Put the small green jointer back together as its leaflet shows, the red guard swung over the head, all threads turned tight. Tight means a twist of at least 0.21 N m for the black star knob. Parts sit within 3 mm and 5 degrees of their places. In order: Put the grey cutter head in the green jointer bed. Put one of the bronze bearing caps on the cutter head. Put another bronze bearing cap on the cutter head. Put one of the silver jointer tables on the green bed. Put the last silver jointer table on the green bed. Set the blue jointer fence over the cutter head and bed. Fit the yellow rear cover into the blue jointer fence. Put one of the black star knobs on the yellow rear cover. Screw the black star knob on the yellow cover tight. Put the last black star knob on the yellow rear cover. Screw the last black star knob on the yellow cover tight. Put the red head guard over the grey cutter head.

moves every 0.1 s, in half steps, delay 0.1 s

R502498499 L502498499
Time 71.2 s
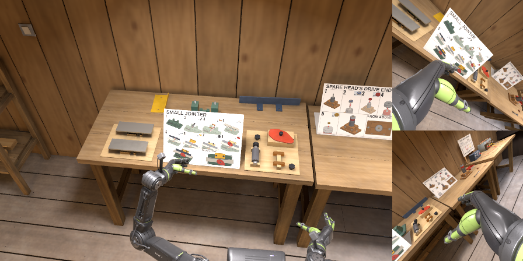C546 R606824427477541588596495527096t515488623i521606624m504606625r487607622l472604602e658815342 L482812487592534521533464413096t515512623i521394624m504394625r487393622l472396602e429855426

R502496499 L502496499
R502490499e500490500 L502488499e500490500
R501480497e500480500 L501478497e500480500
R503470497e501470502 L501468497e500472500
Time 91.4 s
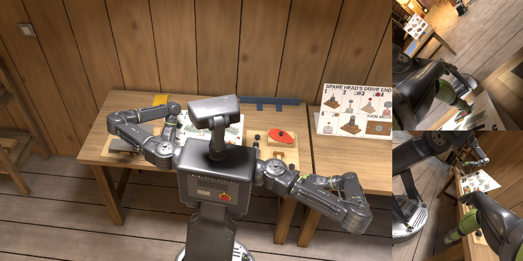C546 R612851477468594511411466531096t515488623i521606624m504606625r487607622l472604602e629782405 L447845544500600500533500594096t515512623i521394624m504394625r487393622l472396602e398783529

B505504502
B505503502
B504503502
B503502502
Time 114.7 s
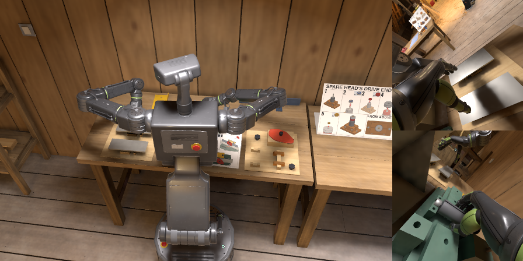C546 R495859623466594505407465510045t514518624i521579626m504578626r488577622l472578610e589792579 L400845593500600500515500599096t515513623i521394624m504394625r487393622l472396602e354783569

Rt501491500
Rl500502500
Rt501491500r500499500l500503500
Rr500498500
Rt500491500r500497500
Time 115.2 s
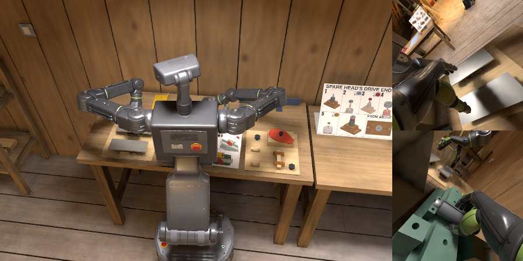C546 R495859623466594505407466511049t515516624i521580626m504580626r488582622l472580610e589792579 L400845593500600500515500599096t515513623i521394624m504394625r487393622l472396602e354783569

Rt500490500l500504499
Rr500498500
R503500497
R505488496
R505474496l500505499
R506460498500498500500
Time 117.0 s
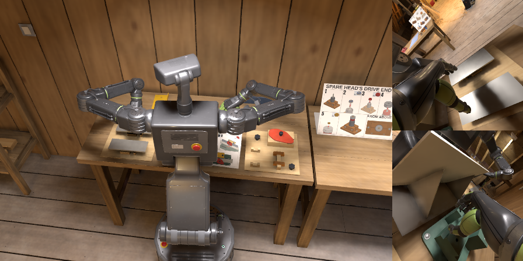C546 R533844596478597492410476463051t515514624i521580626m504580626r488580622l472582609e605781557 L400845593500600500515500599096t515513623i521394624m504394625r487393622l472396602e354782569

R584506420502470493500
R584508420502470493500
R584510420504470492500
R581512419504468492500
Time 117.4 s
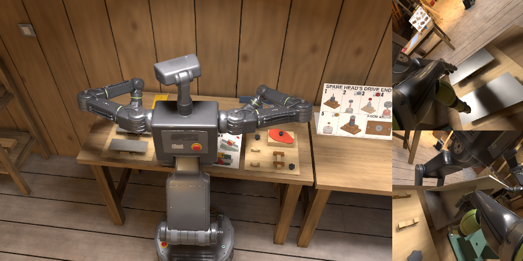C546 R554846577485598491421482441051t515514624i521580626m504580626r488580622l472582609e611781537 L400845593500600500515500599096t515513623i521394624m504394625r487393622l472396602e354782569

R581512417504466492500
R581514419504464494500
R579516420504462494500
R575518419506460494500e495502427
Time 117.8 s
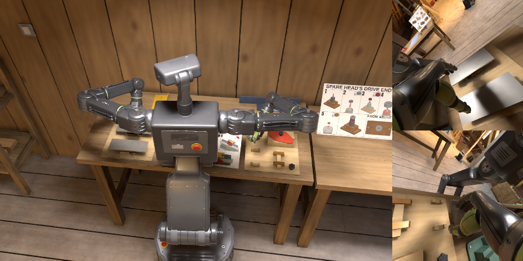C546 R570849562491599491437487424051t515514624i521580626m504580626r488580622l472582609e612780525 L400845593500600500515500599096t515513623i521394624m504394625r487393622l472396602e354782569

R572522423508456493500e492506426 Le502504499
R561524433508456493500
R547524449509458495500
R533522462507462495500
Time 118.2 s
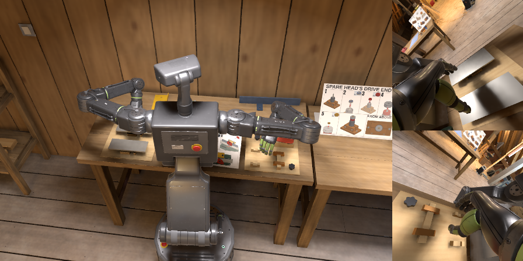C546 R585854546497600496464495407051t515514624i521580626m504580626r488580622l472582609e611781509 L400845593500600500515500599096t515513623i521394624m504394625r487393622l472396602e354783569

R524518472507468495500
R517512481506476498500
R510508488504486499500
R505504492501492497500
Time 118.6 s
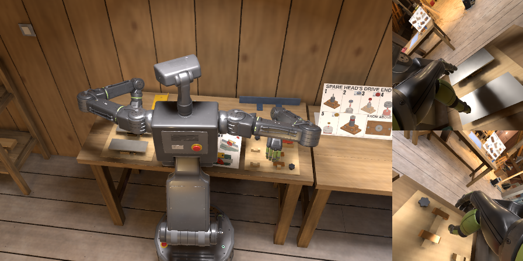C546 R590858541499600500485500401051t515514624i521580626m504580626r488580622l472582609e609779503 L400845593500600500515500599096t515513623i521394624m504394625r487393622l472396602e354783569

hold
hold
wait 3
R498500501
hold
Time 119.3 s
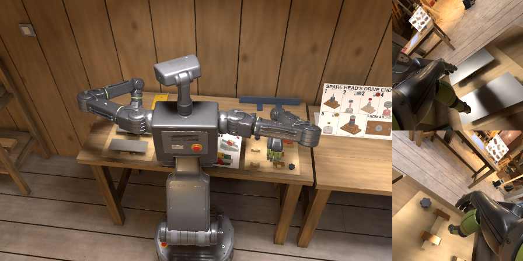C546 R591858540500600500487500401051t515514624i521580626m504580626r488580622l472582609e609779502 L400845593500600500515500599096t515513623i521394624m504394625r487393622l472396602e354783569

hold
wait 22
Rt499498501i499504501m500495498r500499500
Rt500490501i498512501m501479488r500485494l501493500
Rt500481500i496519500m501467468r501467477l504473492
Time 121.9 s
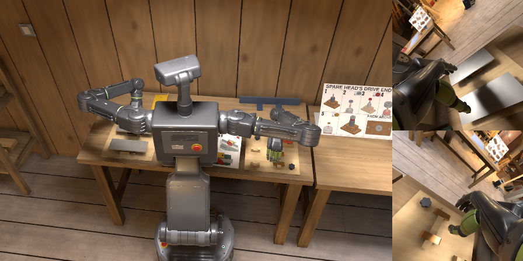C546 R591858541500600500487500401052t515513625i521582626m504577624r488579622l472582609e609779503 L400845593500600500515500599096t515513623i521394624m504394625r487393622l472396602e354783569

Rt500478498i495519498m502471460r502464458l507458471
Rt500483498i496514497m501485466r502478455l505467456
Rm501496480r502492471l502485461
Rl500498481
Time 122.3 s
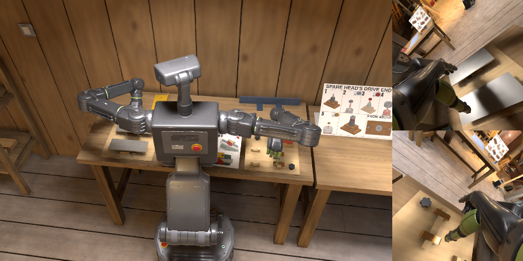C546 R591858541500600500487500401069t515489623i515604624m506544581r490540575l479538574e609779503 L400845593500600500515500599096t515513623i521394624m504394625r487393622l472396602e354783569

Rm500500495r500500498
Rr500501496l501501496
hold
Rr500500498l501500498
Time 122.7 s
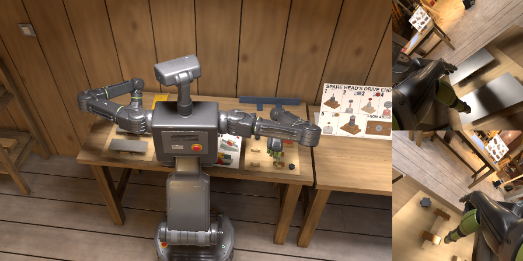C546 R591858541500600500487500401071t515488623i515604624m506544574r490541567l479539560e609779503 L400845593500600500515500599096t515513623i521394624m504394625r487393622l472396602e354783569

Rt500510501i500495501r500500499l500500499
R497500499t500516501i500488501
R497502499t500515501i500488501
R499504498t500512500i500492499
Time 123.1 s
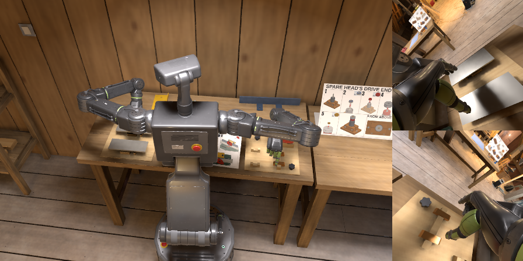C546 R591859541500600500487500401054t515500624i515595626m506544574r490540566l479539559e609779503 L400845593500600500515500599096t515513623i521394624m504394625r487393622l472396602e354783569

R499506498t500514500i500491499
R497508499t500514500i500489500
R497508499t500513500i500487500
R499508498t500510500i500488500
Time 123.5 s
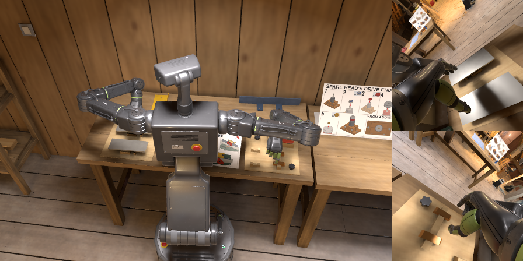C546 R590861541500600500487500401033t515515624i515583625m506544574r490540566l479539559e609779504 L400845593500600500515500599096t515513623i521394624m504394625r487393622l472396602e354783569

R499510498t500499500i500495500
R497512499t501507499i501491499m500500499r500500499l500500499
R497512499t500502500i500496500m500500501r499500500l500500501
R499512498i500496500l500500501
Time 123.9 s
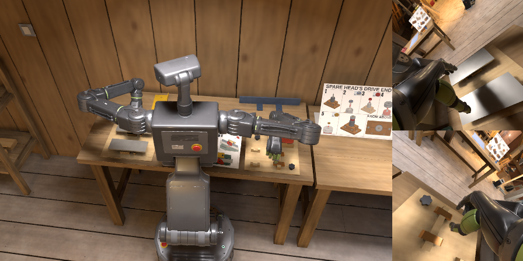C546 R590864540500600500487500401019t516523624i516571625m506543574r490540566l479539559e610779506 L400845593500600500515500599096t515513623i521394624m504394625r487393622l472396602e354783569

R499510498t500507499i500492499m501500500r500500499l501500500
R499508498t502522494i503478494m500500497r500500497l500500497
R497508499t500506499i500494499m500500499r501500500l500500499
R497508499t499493502i498508502m500500501r500500501l500500501
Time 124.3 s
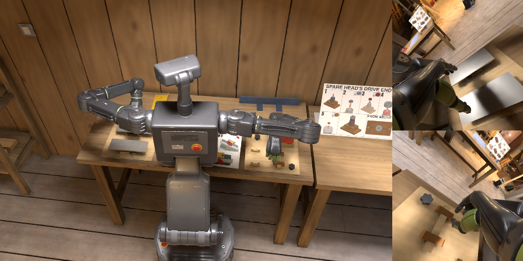C546 R590866540500600500487500401000t516536622i517557622m506543573r490540564l479539558e610779507 L400845593500600500515500599096t515513623i521394624m504394625r487393622l472396602e354783569

R500506500
R500506500
R499508498t500497500i500502500
R499508498
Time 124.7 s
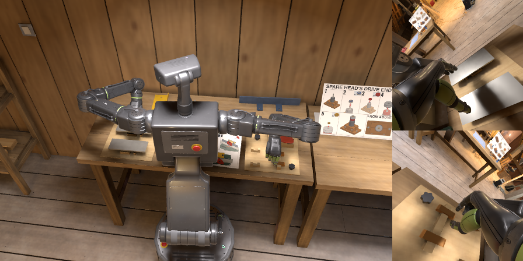C546 R590868540500600500487500401017t515524625i515570626m507543574r490540566l479539560e610780508 L400845593500600500515500599096t515513623i521394624m504394625r487393622l472396602e354783569

R499506498
R500506500
R500506500
R497504499
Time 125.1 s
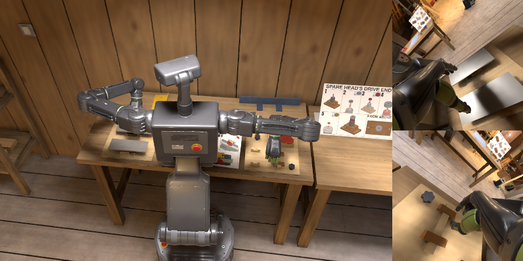C546 R590870540500600500487500401017t515524624i515569625m507543574r490540566l479539560e611780509 L400845593500600500515500599096t515513623i521394624m504394625r487393622l472396602e354783569

R497502499
R499502498
hold
hold
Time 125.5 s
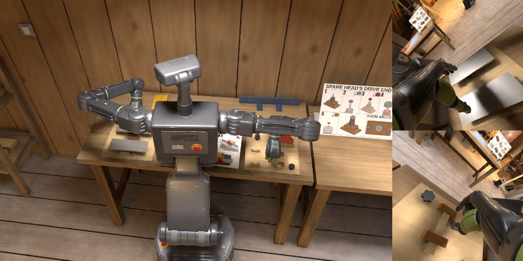C546 R590871540500600500487500401017t515524624i515569625m507543574r490540566l479539560e611780510 L400845593500600500515500599096t515513623i521394624m504394625r487393622l472396602e354783569

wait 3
Rt500506500i500495500
hold
Ri500495500
Rt500505500i500495500
Rt500504500i500495500
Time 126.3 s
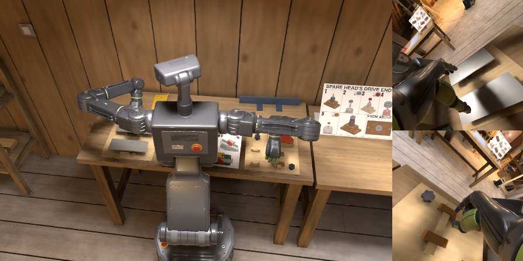C546 R590871540500600500487500401010t515529624i515565625m507543574r490540566l479539560e611780510 L400845593500600500515500599096t515513623i521394624m504394625r487393622l472396602e354783569

Rt500504500i500495500
Rt500504500i501494500
Rt500502499i500497499
Rt501509497i502491496m500500498r500500499l500500499
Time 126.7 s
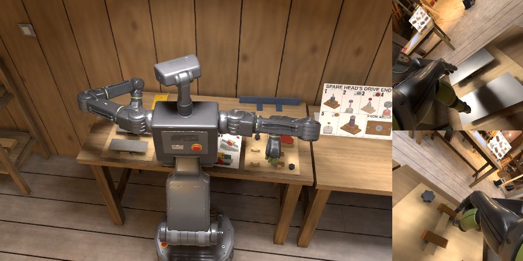C546 R590871540500600500487500401004t515533625i515561626m507543574r490540566l479539560e611780510 L400845593500600500515500599096t515513623i521394624m504394625r487393622l472396602e354783569

Rt502515495i503484494m500500497r500500497l501500497
R500498500t502519493i503482493
Rm500500497r500500497
Rm500500497r500500497l501500498
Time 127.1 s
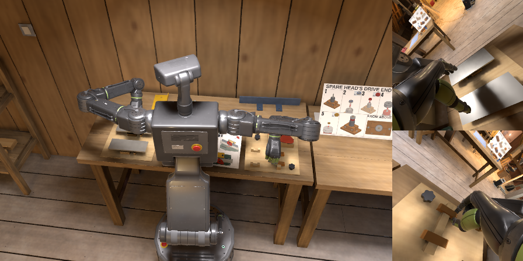C546 R590871540500600500487500401003t515534624i516559625m507544572r490540564l479539557e611780510 L400845593500600500515500599096t515513623i521394624m504394625r487393622l472396602e354783569

Rm500500497l501500498
Rm500500497r500500497l500500498
Rt502517494m500500497r500500497l500500498
R497492499
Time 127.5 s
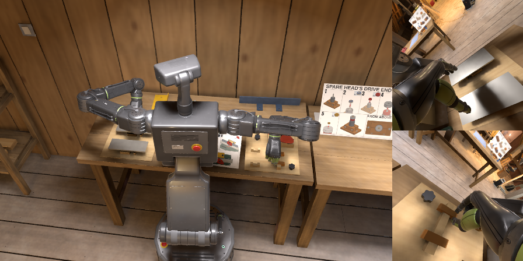C546 R590871540500600500487500401002t515534624i516559625m507544568r490540560l479539555e611780510 L400845593500600500515500599096t515513623i521394624m504394625r487393622l472396602e354783569

R498478501m500500497r500501497l500501498e496502484
R496464508e495502485
R489454523m500500497l500501498e500502500
R479448542e504504524
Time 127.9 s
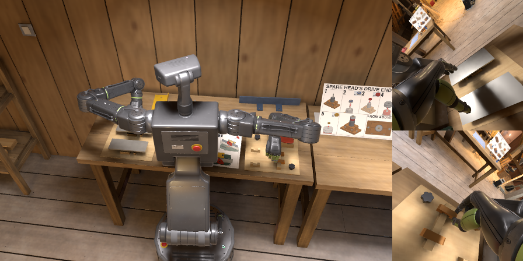C546 R590865542500600500487500401002t515534624i516559625m507544565r490541557l479540552e610780508 L400845593500600500515500599096t515513623i521394624m504394625r487393622l472396602e354783569

R471440562m500501498r500501499l500501499
R462438578499500498500
R456446589
R449454593499500498500r499502499
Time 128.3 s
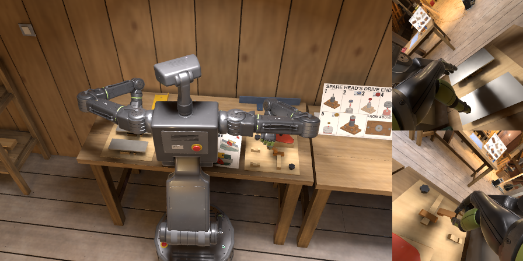C546 R583853557501600500487500401003t516534624i516559625m507545563r490542556l478541551e612781517 L400845593500600500515500599096t515513623i521394624m504394625r487393622l472396602e354783569

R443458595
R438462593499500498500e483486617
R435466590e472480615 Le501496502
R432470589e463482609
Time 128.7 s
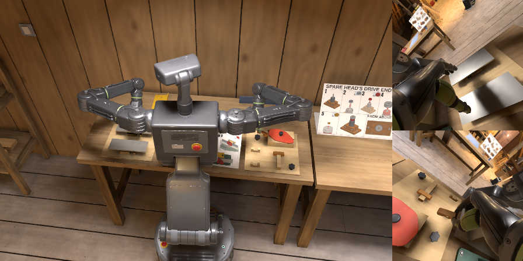C546 R570844578502600499487499401003t516534624i516559625m507545563r490543556l478541551e610779543 L400845593500600500515500599096t515513623i521394624m504394625r487393622l472396602e354783569

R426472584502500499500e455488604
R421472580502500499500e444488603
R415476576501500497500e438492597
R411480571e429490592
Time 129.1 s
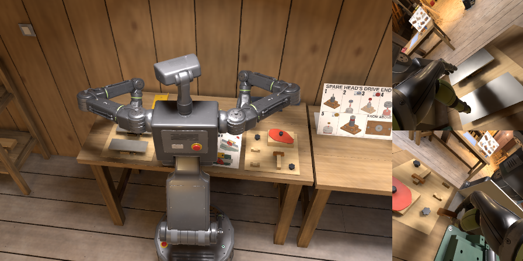C546 R553839597503600499487499401003t516534624i516559625m507545563r490543556l478541551e600776566 L400845593500600500515500599096t515513623i521394624m504394625r487393622l472396602e354782569

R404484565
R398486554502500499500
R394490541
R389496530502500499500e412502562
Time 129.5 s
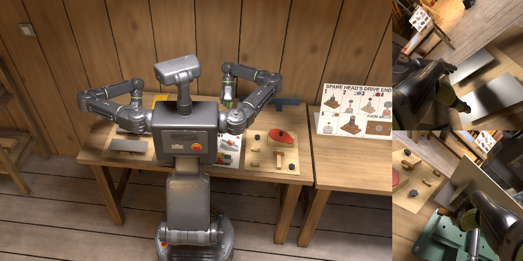C546 R531836611504600499487500401003t516534624i516559625m507545563r490543556l478541551e583775585 L400845593500600500515500599096t515513623i521394624m504394625r487393622l472396602e354783569

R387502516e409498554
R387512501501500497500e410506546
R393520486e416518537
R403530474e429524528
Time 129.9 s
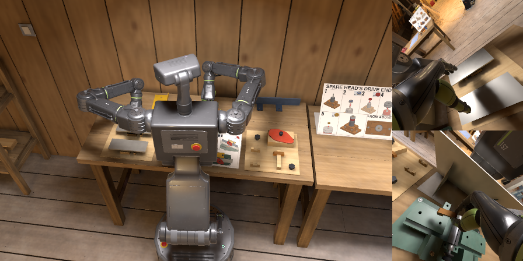C546 R506838614506600499487500401003t516534624i516559625m507545563r490543556l478541551e564775597 L400846593500600500515500599096t515513623i521394624m504394625r487393622l472396602e354782569

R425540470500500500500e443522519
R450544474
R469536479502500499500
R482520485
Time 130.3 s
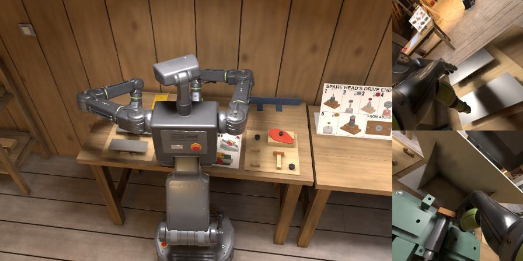C546 R490846609507600499487500401003t516534624i516559625m507545563r490543556l478541551e551781602 L400845593500600500515500599096t515513623i521394624m504394625r487393622l472396602e354783569

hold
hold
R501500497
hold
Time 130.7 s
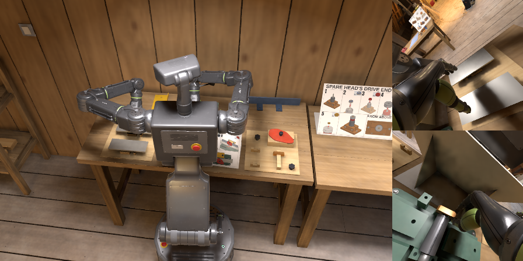C546 R488848608508600500487501401003t516534624i516559625m507545563r490543556l478541551e549782602 L400845593500600500515500599096t515513623i521394624m504394625r487393622l472396602e354783569

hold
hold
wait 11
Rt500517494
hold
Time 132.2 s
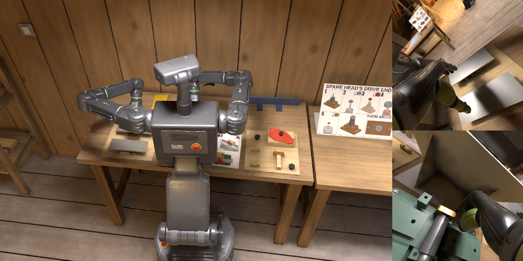C546 R488849608507600500487501401003t516534624i516559625m507545563r490543556l478541551e549782602 L400845593500600500515500599096t515513623i521394624m504394625r487393622l472396602e354783569

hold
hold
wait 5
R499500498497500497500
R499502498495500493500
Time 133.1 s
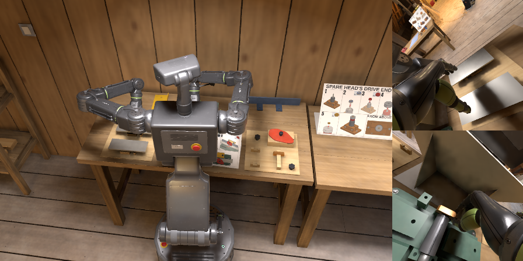C546 R488849608507600500487501401003t515534624i516559625m507545563r490543556l478541551e549782602 L400845593500600500515500599096t515513623i521394624m504394625r487393622l472396602e354783569

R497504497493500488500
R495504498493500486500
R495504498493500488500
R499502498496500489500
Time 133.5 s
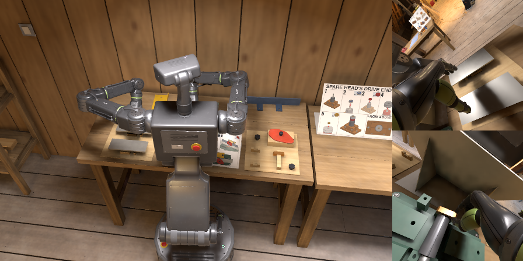C546 R488850608516599495486497401003t515534624i516559625m507545563r490543556l478541551e543784603 L400845593500600500515500599096t515513623i521394624m504394625r487393622l472396602e354783569

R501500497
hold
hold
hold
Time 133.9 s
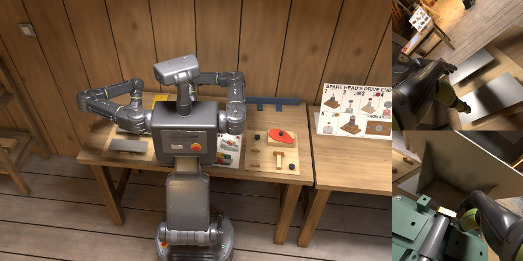C546 R487850608521598493486495401003t514534624i516559625m507545563r490543556l478541551e540784603 L400845593500600500515500599096t515513623i521394624m504394625r487393622l472396602e354783569

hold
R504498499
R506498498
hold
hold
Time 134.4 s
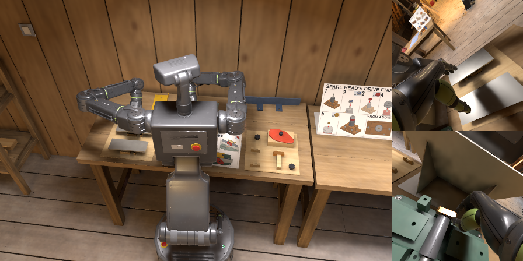C546 R488850608521598493486495401003t514534624i516559625m507545563r490543556l478541551e540784603 L400845593500600500515500599096t515513623i521394624m504394625r487393622l472396602e354783569

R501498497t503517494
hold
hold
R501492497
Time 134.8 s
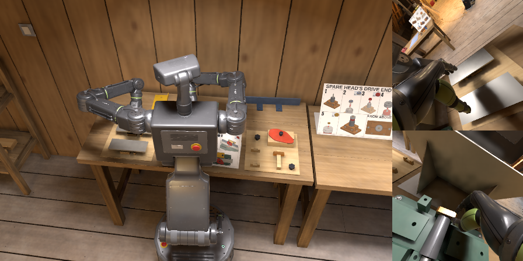C546 R488850608521598493486495401003t515534624i516559625m507545563r490543556l478541551e540784603 L400845593500600500515500599096t515513623i521394624m504394625r487393622l472396602e354783569

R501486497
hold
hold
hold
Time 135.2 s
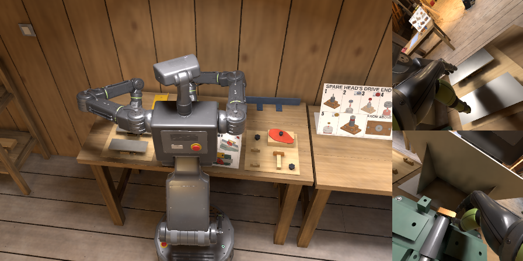C546 R488849608521598493486496401003t515534624i516559625m507545563r490543556l478541551e540784603 L400845593500600500515500599096t515513623i521394624m504394625r487393622l472396602e354783569

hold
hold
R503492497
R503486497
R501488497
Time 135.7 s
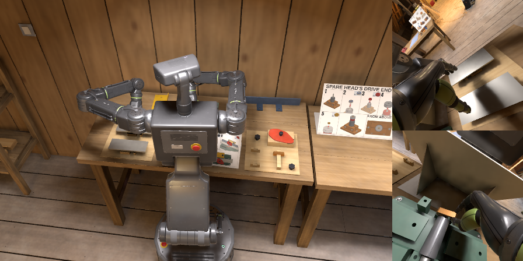C546 R488848608521598493486495401003t515534624i516559625m507545563r490543556l478541551e541783603 L400845593500600500515500599096t515513623i521394624m504394625r487393622l472396602e354783569

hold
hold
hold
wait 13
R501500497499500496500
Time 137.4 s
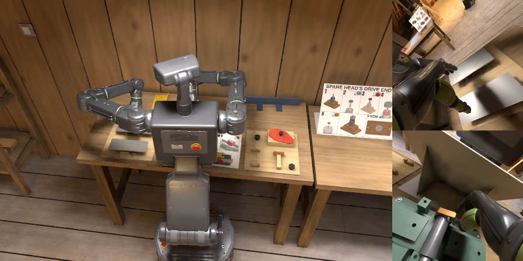C546 R488847608521598493486495401003t515534624i516559625m507545563r490543556l478541551e541783603 L400845593500600500515500599096t515513623i521394624m504394625r487393622l472396602e354783569

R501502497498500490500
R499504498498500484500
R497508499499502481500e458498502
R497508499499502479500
